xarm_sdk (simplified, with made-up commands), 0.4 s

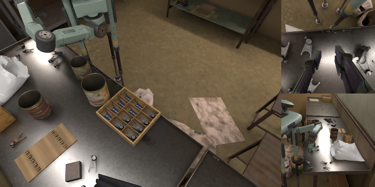R 59 -351 96, 1 14 -99, 92 38 6, 33. Base. Camera 1289 -87 840, -53 20 -82, 37 93 -1
arm.set_servo_cartesian([59.3, -350.8, 95.7, 176.5, -7.4, 112.8])
arm.set_gripper_position(232)
base.move(0.0, 0.0, 0.0)

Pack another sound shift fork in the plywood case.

arm.set_servo_cartesian([-1.1, -357.2, 76.8, 179.8, -8.2, 95.2])
